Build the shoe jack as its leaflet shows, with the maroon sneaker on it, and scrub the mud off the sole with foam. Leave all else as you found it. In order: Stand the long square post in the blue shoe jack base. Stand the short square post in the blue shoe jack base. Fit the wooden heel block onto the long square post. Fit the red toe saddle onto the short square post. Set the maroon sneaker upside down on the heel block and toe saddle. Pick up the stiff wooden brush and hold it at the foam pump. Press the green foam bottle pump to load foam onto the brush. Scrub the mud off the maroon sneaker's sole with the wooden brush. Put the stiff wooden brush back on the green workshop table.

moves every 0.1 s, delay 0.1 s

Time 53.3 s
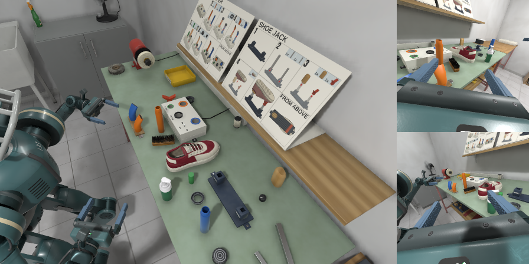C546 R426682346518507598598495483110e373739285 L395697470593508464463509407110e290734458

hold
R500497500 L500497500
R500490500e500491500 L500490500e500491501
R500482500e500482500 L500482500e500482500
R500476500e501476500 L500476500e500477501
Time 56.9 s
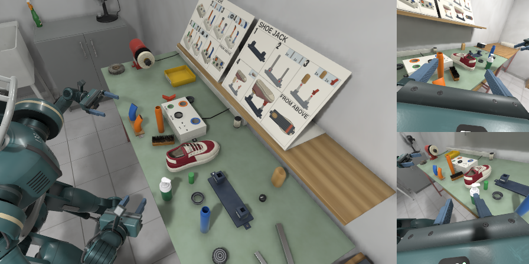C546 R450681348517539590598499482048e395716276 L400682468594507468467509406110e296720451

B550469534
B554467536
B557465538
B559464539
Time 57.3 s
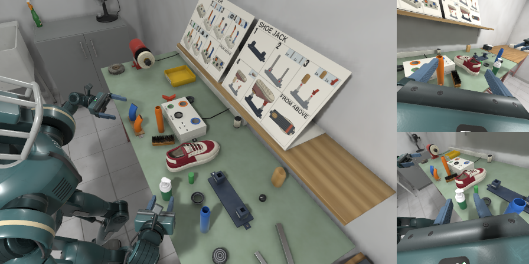C546 R477681349507540592600499493048e435716271 L414682463597507479478509403110e315720433

B559464539
B557465538
B555466537
B551469535
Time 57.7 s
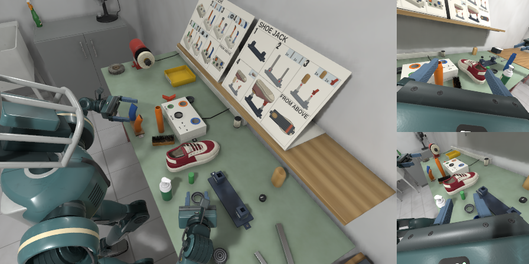C546 R505681354497539592600499504048e472716272 L430682459599508490489509401110e334720419

B547471531
B541475527
B534478523
B527483519
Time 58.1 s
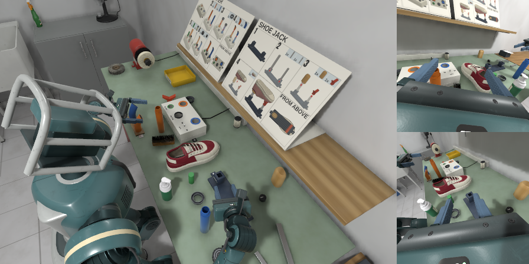C546 R526682360489539591599499513048e498716275 L442682458600508499498509400110e349720410

B519488513
B510493507
hold
hold
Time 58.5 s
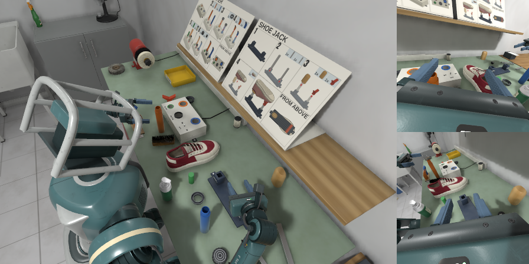C546 R534681362485539591599499516048e506716276 L446682458600508502501509400110e354720407

hold
hold
hold
R504502496499500500500 L506499498500502501500
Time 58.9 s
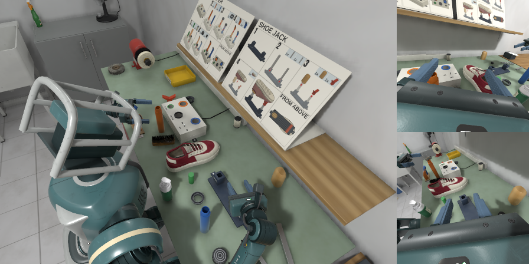C546 R533681362486539591599499516048e506716276 L446682458600508502501509400110e353720407

R509505491498501500500 L513497497500505502500
R517509483496501500500 L525495494500509503500
R524514475494501500500 L536493491500514504500
R532519468491502500500 L547490486500519505500
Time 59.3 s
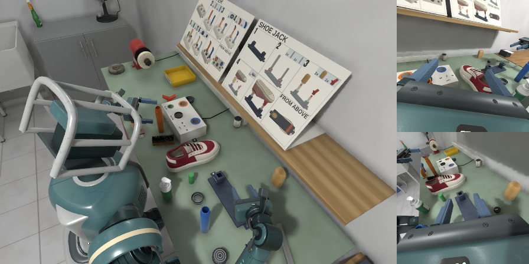C546 R540685355487544589599500515048e506714272 L456680455599512489488509401110e354717422

R536524464489503500500 L552489482500523507500
R539526463488503499500e505487486 L551490477501525507500
R539529465487503499500e506487490 L546492474502527508500
R538531469487503499500 L537495472502526508500
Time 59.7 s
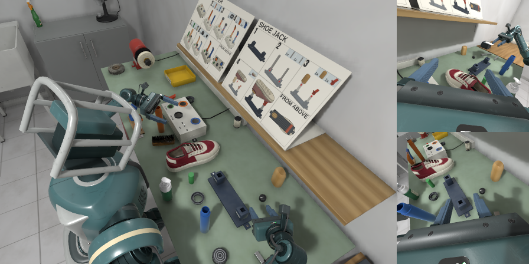C546 R553694342490556582599501511048e507710266 L474677447589520460458507410110e362707447

R536532471487503499500 L528497471503525508500
R529528477489502499500 L520500476503520507500e524445536
R522522484491501499500 L513503483503514506500e518458523
R517518488493501499500 L509505487503510504500e519480513
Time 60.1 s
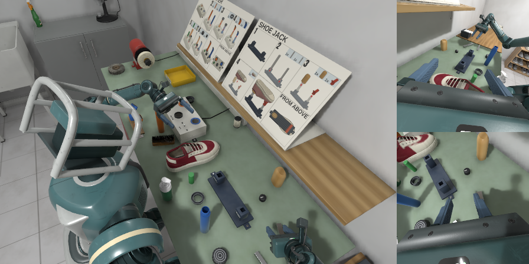C546 R568708330493571571600502508048e511704264 L486677436568533434429504429110e376680471

R517517489494501498500 L508505487503509504500e524502508
R519519487495501498500 L512507487503510505500
R522522484495501499500 L520512486505510507500
R522522484495500499500 L525515487506509507500
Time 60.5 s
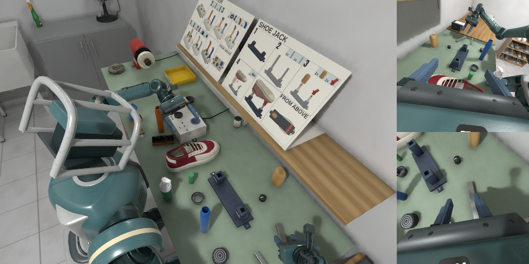C546 R576716324495576565600501507048e513701265 L491680430555541427420501441110e391685473

R518516487496500499500 L521512491505506505500
R510510492497500499500 L513507496503502503500
L506503499
L502501500500500500500
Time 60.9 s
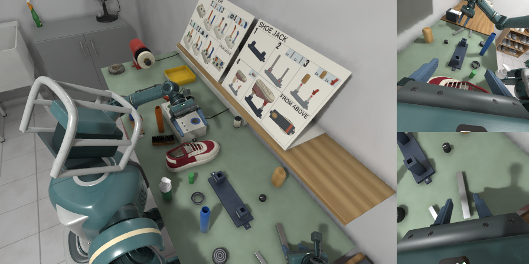C546 R580721320495579561600500507048e514700266 L497684428548547426416500445110e402688473

hold
hold
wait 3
R500505503
R499511506500501500500
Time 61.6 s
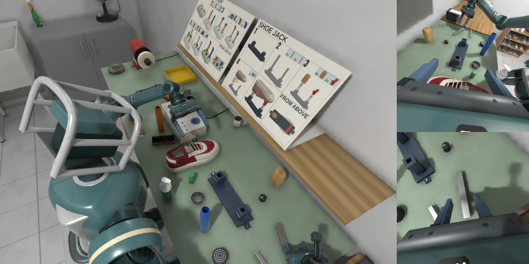C546 R581721320496579561600500507048e514700266 L497684428548547426416500445110e402688473

R498520512
R498525516
R498524517e497513511
R499519514
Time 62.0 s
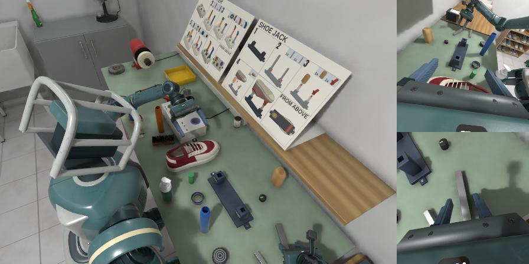C546 R580728325496579561600500506048e513703267 L497684428548547426416500445110e402688473

R499513510
R500509507500500500460
R500505504500500500460
R500502502500500500460
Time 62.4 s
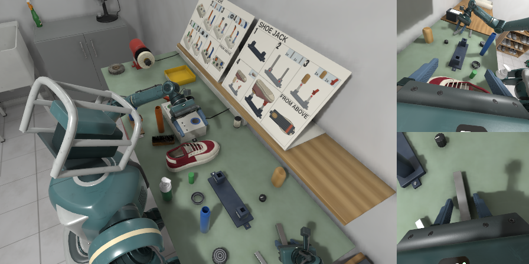C546 R580734330496579561600500506040e512706271 L497684428548547426416500445110e402688473

R500500500500500500465
hold
hold
hold
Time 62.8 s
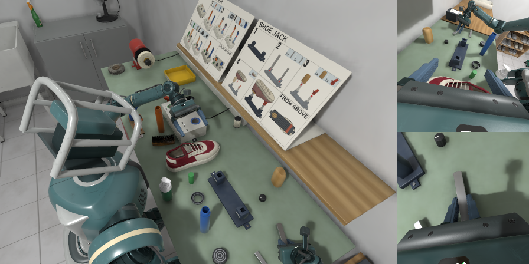C546 R580735330496579561600500506019e512706271 L497684428548547426416500445110e402688473

hold
R500494500
R499486500500501500500
R493475499500503502500
R485469498501505506500
R472466497501508511500
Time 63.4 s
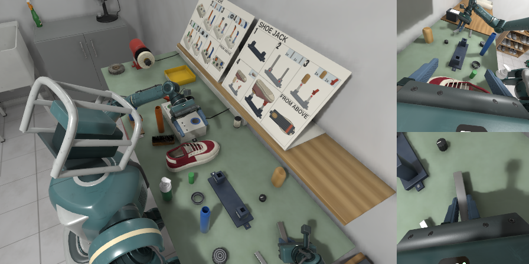C546 R578728330496579561600502503019e512705268 L497684428548547426416500445110e402688473

R461465497500512516500e490502484
R455464498500515520500e488500481
R452464500500516522500e490492476
R453464502499516523500e492484473
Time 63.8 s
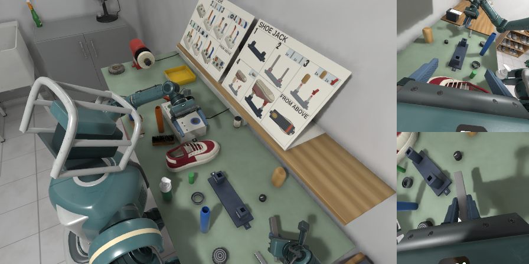C546 R562713329490577563596525485019e508703260 L497684428548547426416500445110e402688473

R454465505499516524500e495483476
R457467509498517524500
R460470511498516524500
R463472513498516524500
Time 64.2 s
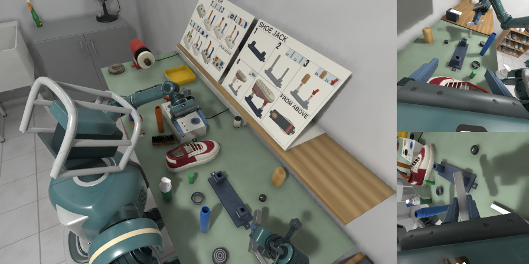C546 R543699332481573565576553462019e507698253 L497684428548547426416500445110e402689473

R466474515497516524500
R469476518496515524500
R472479521496515524500
R475482524496515524500
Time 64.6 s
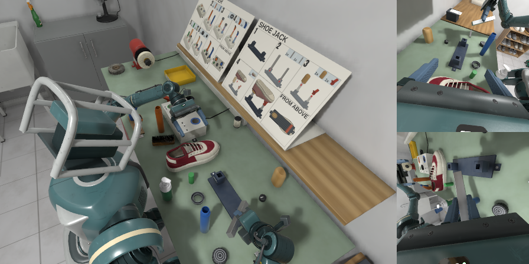C546 R529689339472568567544572446019e509696254 L497684428548547426416500445110e402689473

R478484525495515524500
R482486527494515524500
R484489529494516524500e511503520
R487492531493516523500
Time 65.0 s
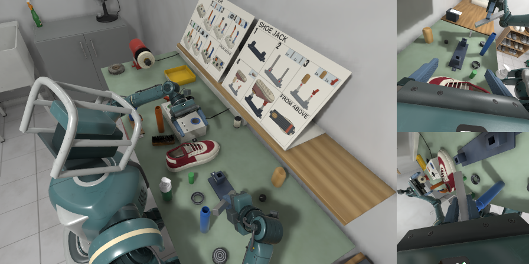C546 R521682350464563569505575434019e514695260 L497684428548547426416500445110e402688473

R490495533493515523500
R493498534492515523500
R495501535491516523500
R498503536491516522500
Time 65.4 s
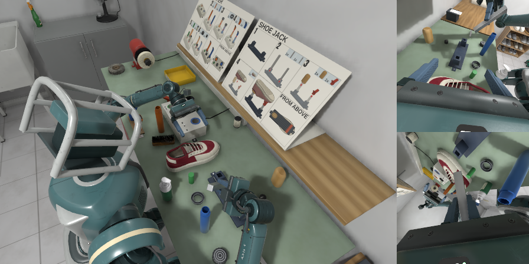C546 R517681364460558571466563430019e519696270 L497684428548547426416500445110e402688473

R501506537490516521500
R503510537489516520500
R505513537489517520500
R508516536488518519500
